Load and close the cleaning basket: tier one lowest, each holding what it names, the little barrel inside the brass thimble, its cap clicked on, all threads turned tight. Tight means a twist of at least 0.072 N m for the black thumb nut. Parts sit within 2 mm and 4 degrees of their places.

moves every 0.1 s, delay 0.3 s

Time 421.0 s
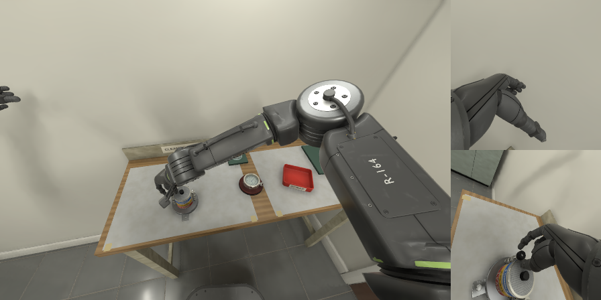C544 R457607315500600500413500550007t504526604i522553605m506537560r492534554l482534548e548534311 L373536337555522581583497444080t513510603i518411604m503410605r489410602l476412586e374564224

Rt506498500
R501496499t504495500i496504500
R502488499i498503500l500499501
R508478501502501502500
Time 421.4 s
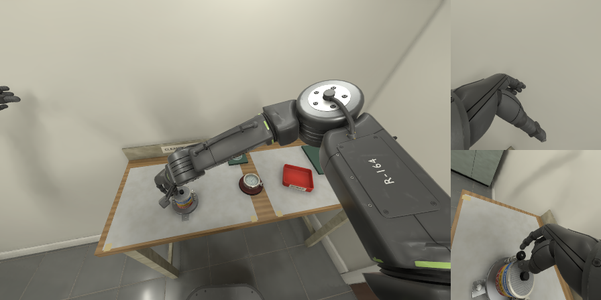C544 R457607315500600501413500550009t508524605i518555606m506537561r492534555l482534548e548534311 L373536337555522581583497444080t513510603i518411604m503410605r489410602l476412586e374564224

R523470505505502505500
R540469509508504508500
R555474513511505511500
R564482515513505512500e576507491
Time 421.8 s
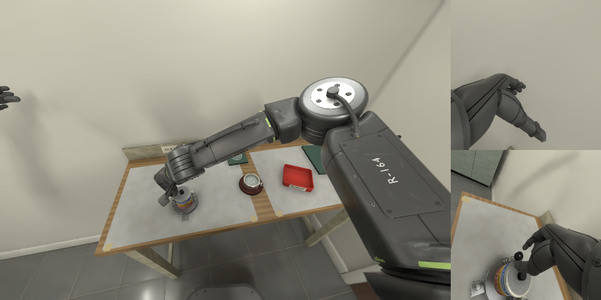C544 R458604315499600501413499550016t512520605i513559606m505537562r492534555l482533550e549532310 L373536337555522581583497444080t513510603i518411604m503410605r489410602l476412586e374564224

R568490516515506512500e579517486
R569495517517507511500e578525480
R569499517518507509500e577531473
R569500517518508508500e573532466
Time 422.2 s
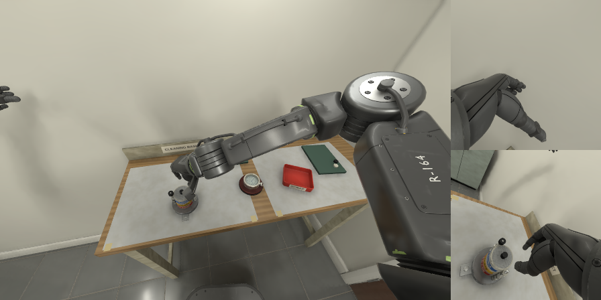C544 R473595319489599512417484553016t512519605i513559606m505537562r492534555l482533550e569530309 L373536337555522581583497444080t513510603i518411604m503410605r489410602l476412586e374564224

R569501517517508505500e565528461
R568501517516509503500e558524457
R567501517513509500500e551518454
R567501517509510498500e545511452
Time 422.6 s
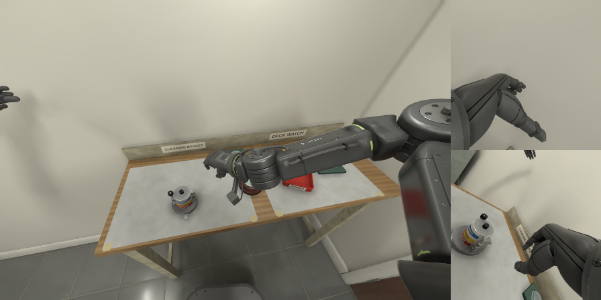C544 R495593326479592533424463554016t512519605i513559606m505537562r492534555l482533550e595539301 L373535337555522581583497444080t513510603i518411604m503410605r489410602l476412586e374564224

R567500518506510496500e538504452
R567500519503510495500
R566500519502510494500
R566499520501511494500
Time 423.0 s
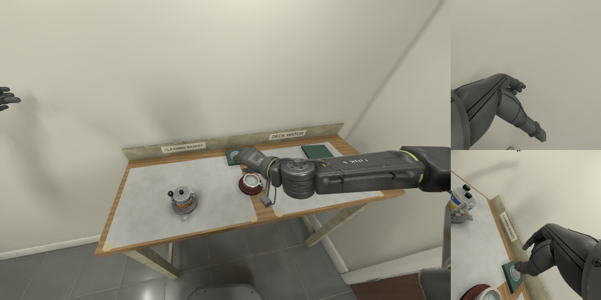C544 R517594333481585549431453555016t512519605i513559606m505537562r492534555l482533550e613546286 L373536337555522581583497444080t513510603i518411604m503410605r489410602l476412586e374564224

R566499520501511494500
R566499519501511494500
R567500519501510494500
R567500519500510495500
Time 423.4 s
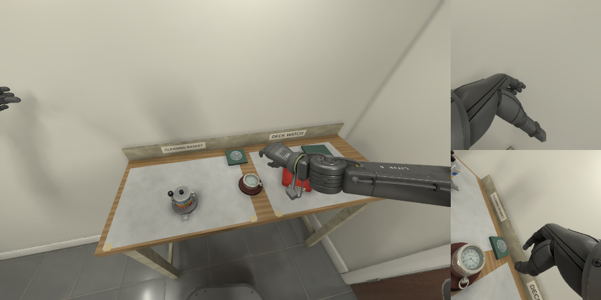C544 R539594340492584553434455561016t512519605i513559606m505537562r492534555l482533550e624547270 L373536337555522581583497444080t513510603i518411604m503410605r489410602l476412586e374564224

R567499520499510496500
R567499520496510496500
R567499521491510498500
R567500521487509499500
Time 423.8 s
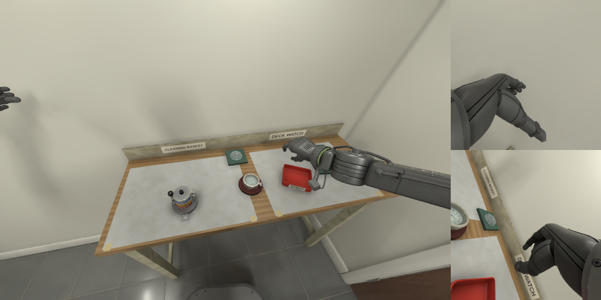C544 R562594347504584554439459568016t512519605i513559606m505537562r492534555l482533550e628549258 L373536337555522581583497444080t513510603i518411604m503410605r489410602l476412586e374564224

R567502521483508502500
R566506521481508503500
R566510521480507505500
R565514521480507506500
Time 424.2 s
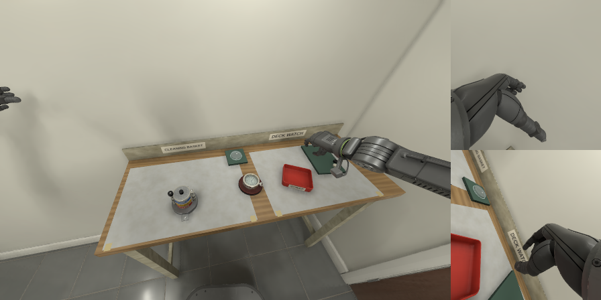C544 R584594354512588546446467578016t512519605i513559606m505537562r492534555l482533550e630550253 L373536337555522581583497444080t513510603i518411604m503410605r489410602l476412586e374564224

R564520521480506507500
R560525520482506508500
R553529518484505508500
R543530514488504506500
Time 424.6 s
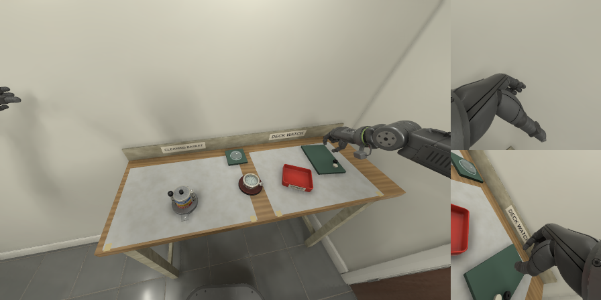C544 R607597360510597524455483587016t512519605i513559606m505537562r492534555l482533550e628547258 L373536337555522581583497444080t513510603i518411604m503410605r489410602l476412586e374564224

R530525510492503504500
R518518505495502502500
R508510502
hold
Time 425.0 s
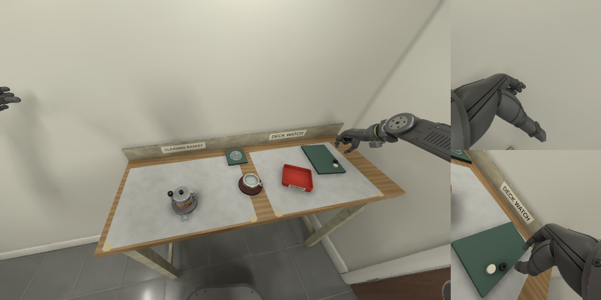C544 R625606366502600504461497592016t512519605i513559606m505537562r492534555l482533550e622548272 L373536337555522581583497445080t513510603i518411604m503410605r489410602l476412586e374564224

hold
R500500499
hold
hold
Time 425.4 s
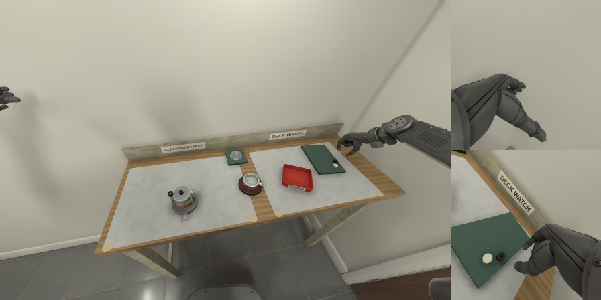C544 R630611368500600500462500593016t512519605i513559606m505537562r492534555l482533550e619551278 L373536337555522581583497444080t513510603i518411604m503410605r489410602l476412586e374564224

R500499499
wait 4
R499499499
hold
hold
hold
R495503495
R490508491
R487512487
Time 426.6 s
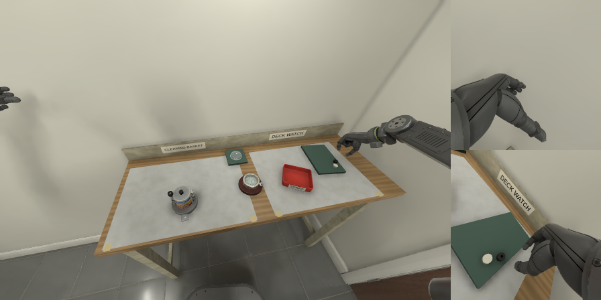C544 R630611368500600500462500593016t512519605i513559606m505537562r492534555l482533550e619551278 L373536337555522581583497444080t513510603i518411604m503410605r489410602l476412586e374564224

R487514487
R490515490
R494516494
R497515497
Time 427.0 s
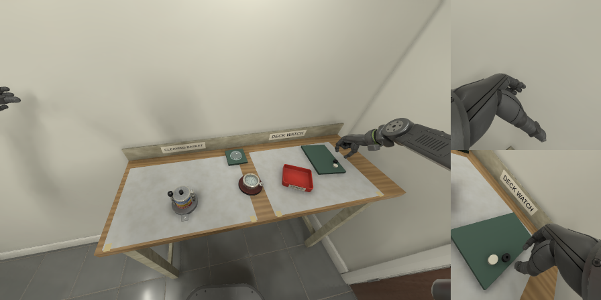C544 R627613366500600500462500593016t512519605i513559606m505537562r492534555l482533550e620551275 L373536337555522581583497444080t513510603i518411604m503410605r489410602l476412586e374564224

R499513498
R499508499
hold
hold
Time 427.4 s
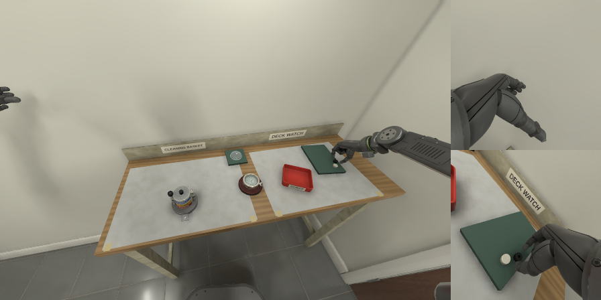C544 R625619363500600500463500593016t512519605i513559606m505537562r492534555l482533550e622553273 L373536337555522581583497444080t513510603i518411604m503410605r489410602l476412586e374564224

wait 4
R501499499t501507500i500494500
hold
Ri500494500
Rt500505500i500494500
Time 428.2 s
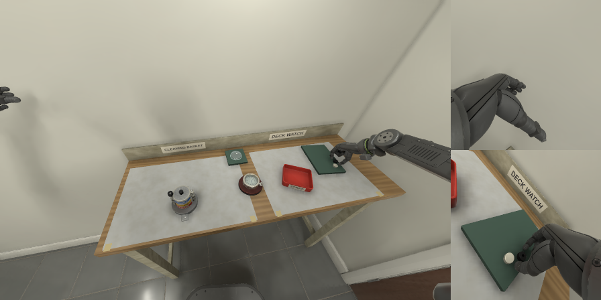C544 R625621363500600500462500593016t512519605i513559606m505537562r492534555l482533550e621554274 L373536337555522581583497444080t513510603i518411604m503410605r489410602l476412586e374564224

Rt499505500i500494500
Rt500502499i500497499
Rt501506498i501493498m500499498r500500499l500500499
Rt501507497i501493497m500500497r500500497l501500498
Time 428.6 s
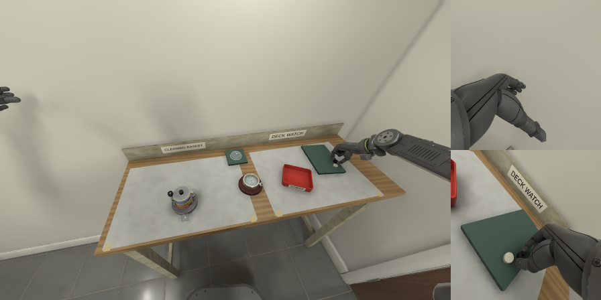C544 R625621363500600500462500593007t513525605i513553606m505537562r492534555l482533550e621554274 L373536337555522581583497444080t513510603i518411604m503410605r489410602l476412586e374564224

Rt501510498i501492498
Rm500500497l501500498
R500495499t501507499i501494499r500500498l500500498
R500486499t500506498m500500497
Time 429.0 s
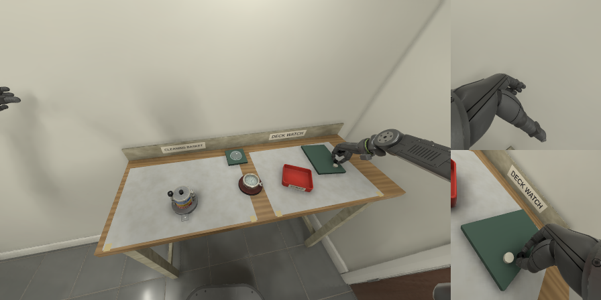C544 R625621363500600500462500593005t513526604i513551606m505537561r492534554l482533549e621554274 L373536337555522581583497444080t513510603i518411604m503410605r489410602l476412586e374564224

R499472498502500499500l500501499e504487492 Le500500501
R495457497505499498500r499501499e508482484
R486448494509497496500
R473446489512496494500
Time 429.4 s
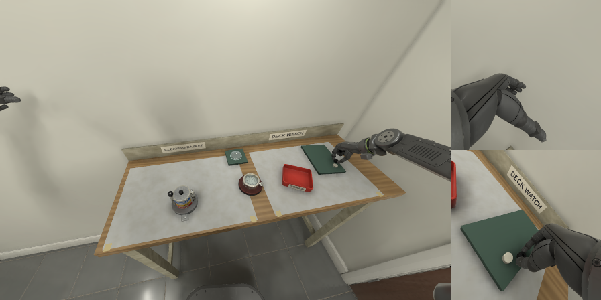C544 R625620363500600500462500593005t513527605i513551606m505537558r492534552l482533547e621553274 L373536337555522581583497444080t513510603i518411604m503410605r489410602l476412586e374564224

R460453485515495492500
R448463481518495492500
R440474479519494492500t501507498i501493497
R436483478520493494500t501508498i501492497r500501499l500500499
